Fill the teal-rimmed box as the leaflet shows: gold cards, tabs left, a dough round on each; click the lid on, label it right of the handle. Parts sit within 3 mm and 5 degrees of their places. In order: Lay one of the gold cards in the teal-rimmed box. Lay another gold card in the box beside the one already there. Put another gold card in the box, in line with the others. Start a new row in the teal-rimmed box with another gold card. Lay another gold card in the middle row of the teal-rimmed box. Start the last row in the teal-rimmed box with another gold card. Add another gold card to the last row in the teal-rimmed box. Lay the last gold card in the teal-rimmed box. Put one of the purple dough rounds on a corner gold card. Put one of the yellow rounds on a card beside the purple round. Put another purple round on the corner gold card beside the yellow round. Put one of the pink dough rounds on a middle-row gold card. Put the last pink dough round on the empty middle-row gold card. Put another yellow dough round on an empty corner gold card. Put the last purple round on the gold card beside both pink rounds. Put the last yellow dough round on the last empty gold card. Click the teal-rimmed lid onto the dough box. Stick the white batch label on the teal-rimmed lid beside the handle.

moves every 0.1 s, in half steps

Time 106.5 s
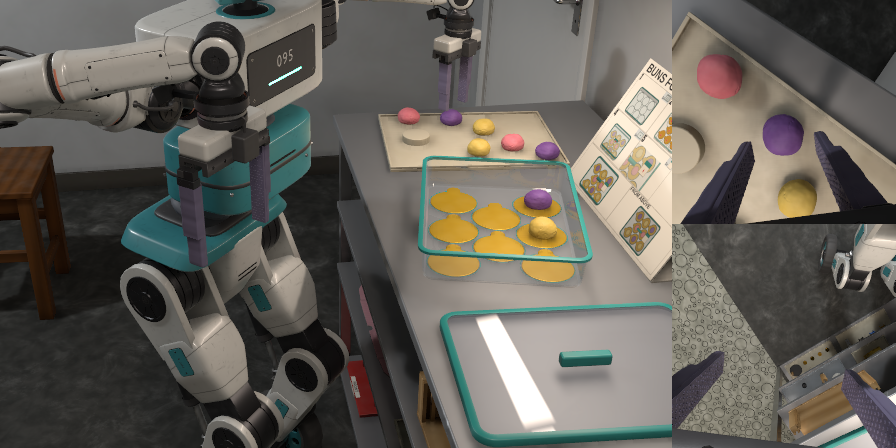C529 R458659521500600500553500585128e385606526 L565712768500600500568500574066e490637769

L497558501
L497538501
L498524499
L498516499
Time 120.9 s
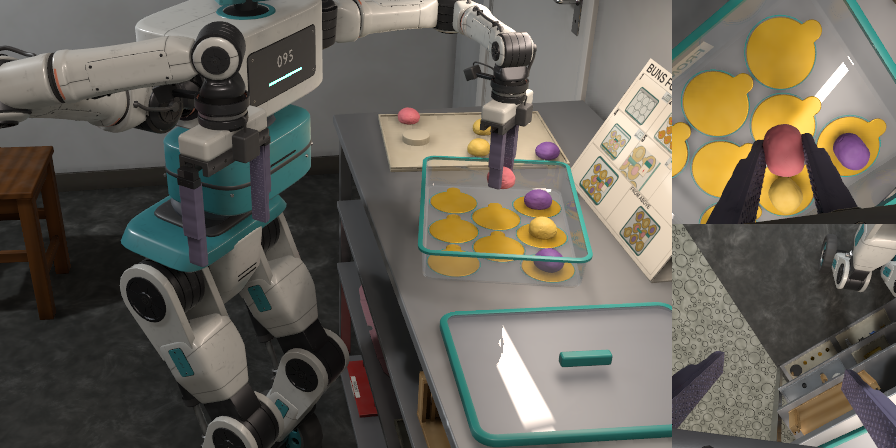C529 R458659521500600500553500585128e385606526 L575703651500600500557500582038e554638723

hold
hold
hold
L500522500
L500544500
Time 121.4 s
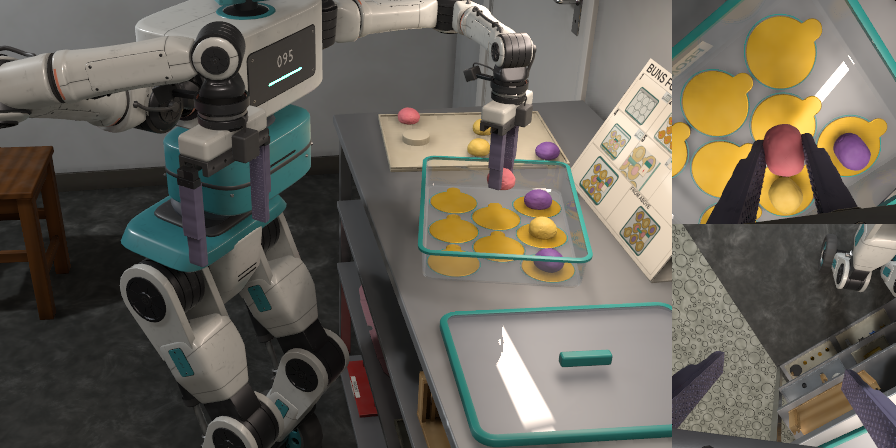C529 R458659521500600500553500585128e385606526 L575704651500600500557500582038e554639723

L500558500
L498558499
L497548501
L500536500
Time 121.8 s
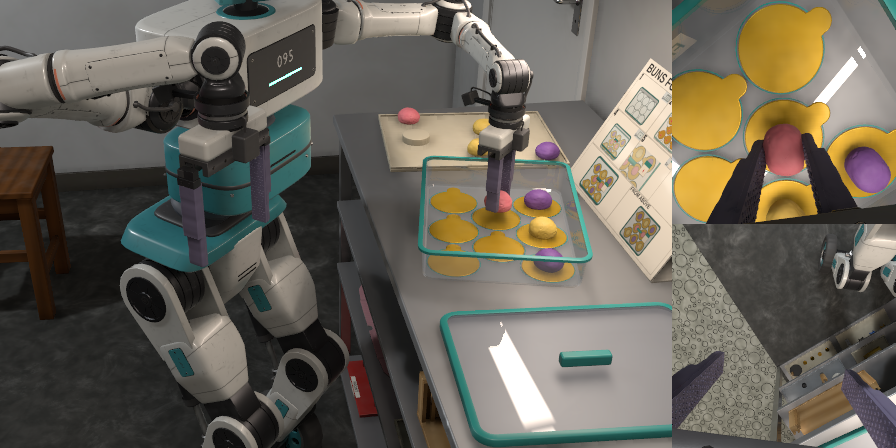C529 R458659521500600500553500585128e385606526 L574716651500600500557500582038e554643723

L500524500
L500516500499502502500
L500510500
L500504500500500500500
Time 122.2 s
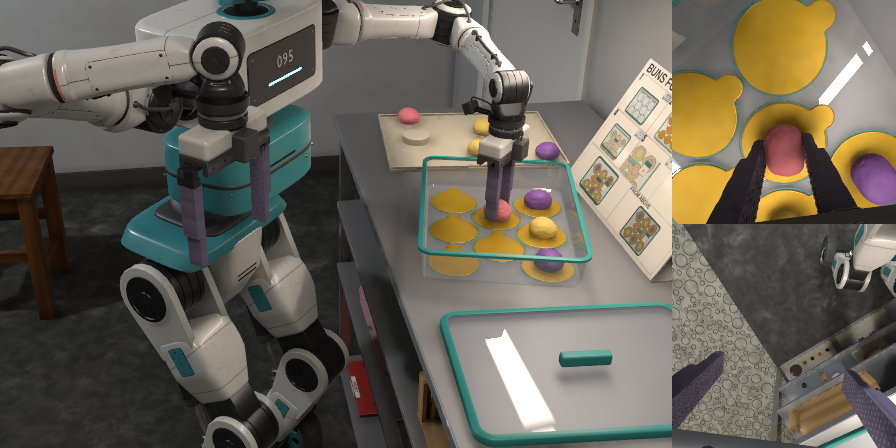C529 R458659521500600500553500585128e385606526 L574721651499600500558501582038e554645723

hold
L500500500
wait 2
L500500500500500500528
hold
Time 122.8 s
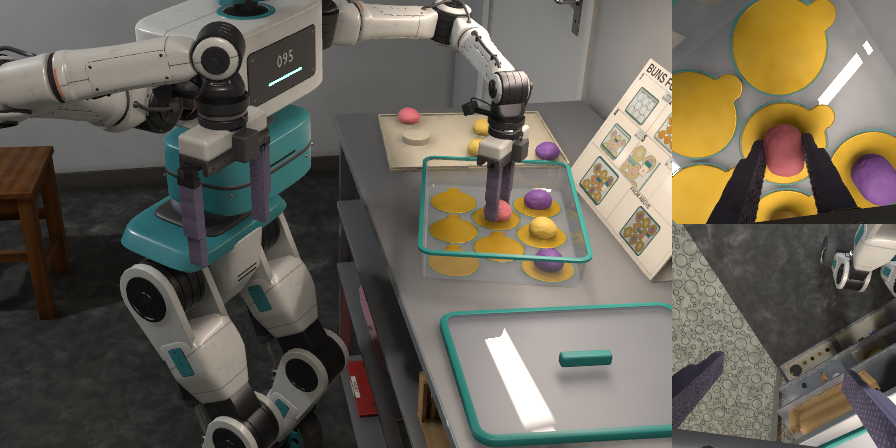C529 R458659521500600500553500585128e385606526 L574721651500600500558500582038e554645723

hold
hold
hold
hold
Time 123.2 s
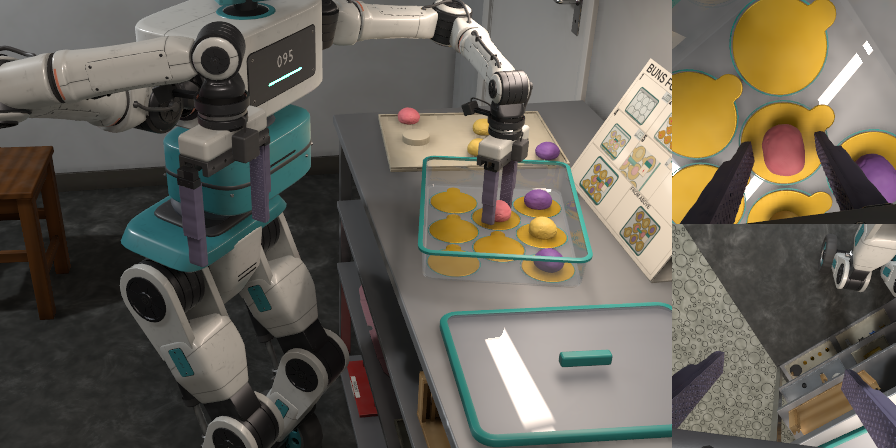C529 R458659521500600500553500585128e385606526 L574721651500600500558500582066e554645723

L500486500
L500464500
L498434506e499472508
L496404516500502500500e496462516
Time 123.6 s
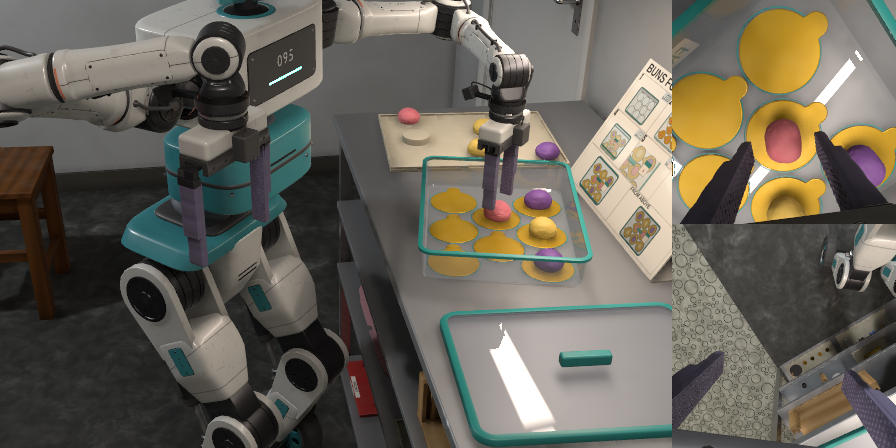C529 R458659521500600500553500585128e385606526 L574713651500600500558500582066e554642724

L487404542500508500500e482466540
L476432583500512500500e459476576
L468462612500514500500
L464484623501516503500
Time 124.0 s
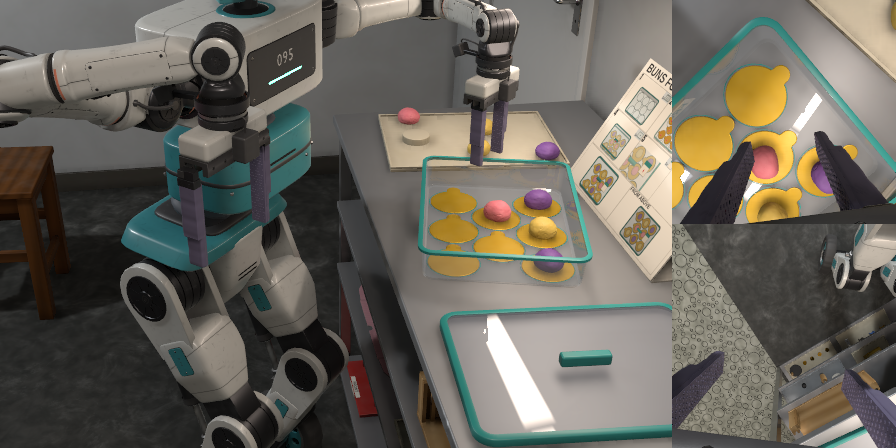C529 R458659521500600500553500585128e385606526 L569697671501600499565500576066e545636739

L461496624501520503500
L463500625502522501500
L463500625502522501500e388492580
L462502627502522501500e380496569
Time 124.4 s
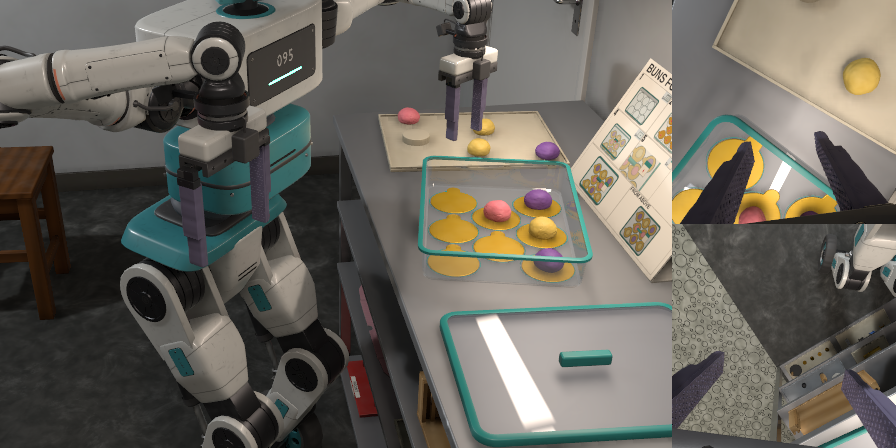C529 R458659521500600500553500585128e385606526 L561697698500600499577500564066e522634759

L463502625502522501500e375498556
L463500625502522501500
L463500625501522503500
L463500625502522501500
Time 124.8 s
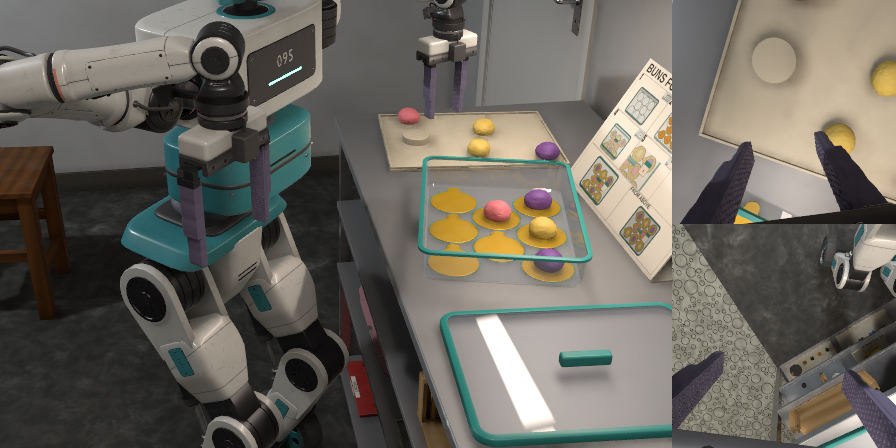C529 R458659521500600500553500585128e385606526 L553697726500600499586501551066e494633769

L463502625502522501500e399502505
L464502623502522501500e410508499
L465506621502520501500
L465512621502516501500
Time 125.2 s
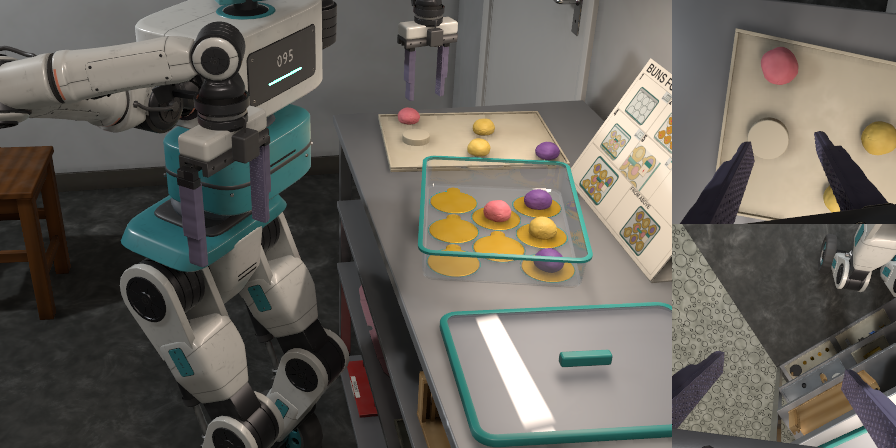C529 R458659521500600500553500585128e385606526 L545698753500600499593501537066e473633769

L470522608503514499500
L476534587503512499500e468508494
L483538560e482514497
L492536531502502501500
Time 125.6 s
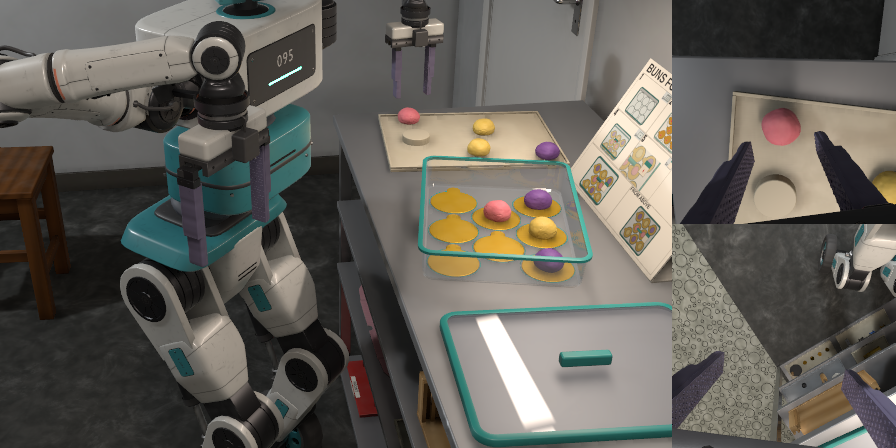C529 R458659521500600500553500585128e385606526 L540705770500600499595501531066e465635768

L497526512502502501500
L499512502
L500502500
L500500500
hold
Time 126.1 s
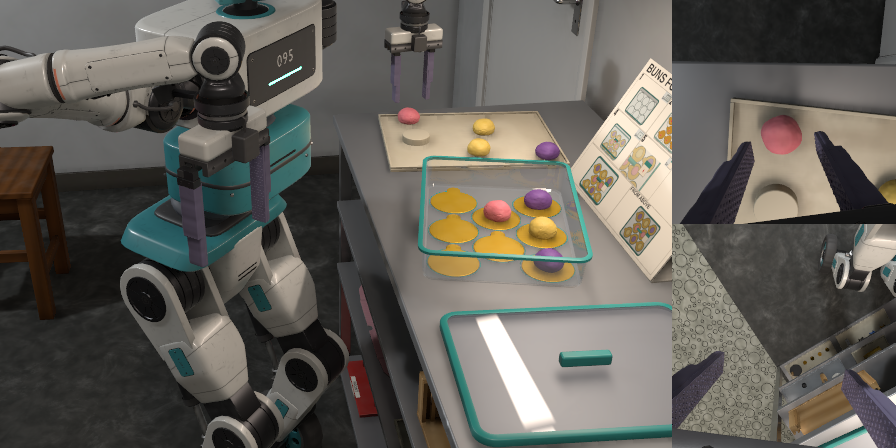C529 R458659521500600500553500585128e385606526 L540707771499600500595501530066e465635768

L500518500
L498548499501500498500
L498558499
L496546499501498498500
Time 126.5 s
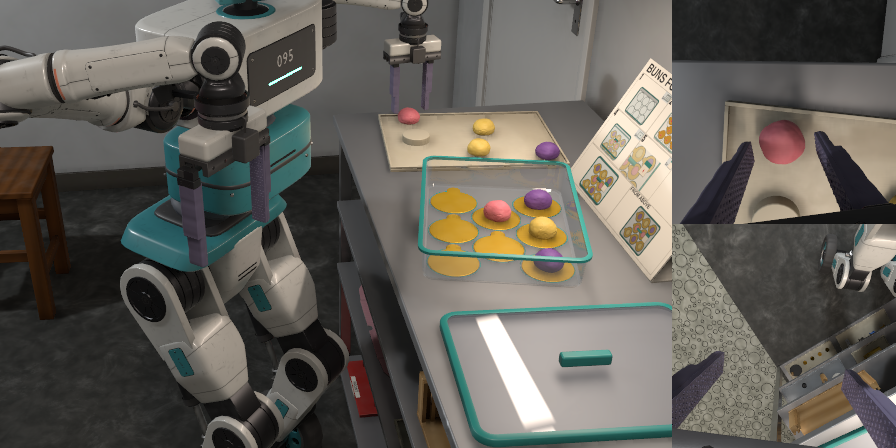C529 R458659521500600500553500585128e385606526 L539716771500600500595500530066e465637768

L497530497e496514499
L498518499
L500512500
L500508500
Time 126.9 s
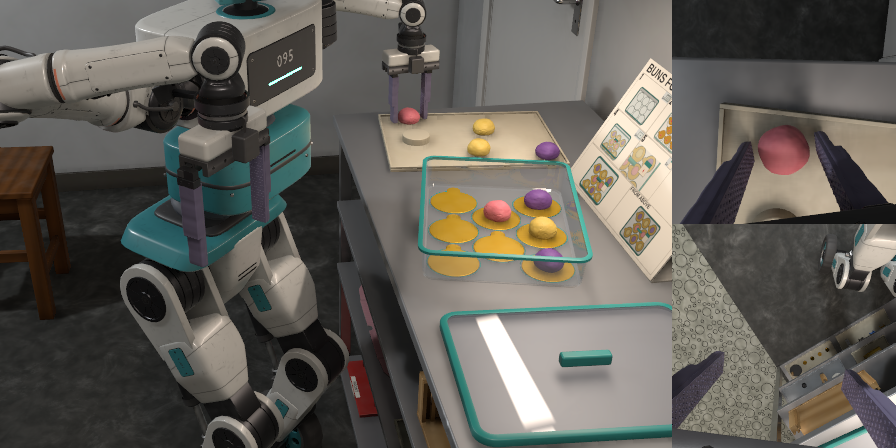C529 R458659521500600500553500585128e385606526 L539721770501600500595499531066e465639767

hold
hold
L500500500
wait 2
L500500500500500500473
hold
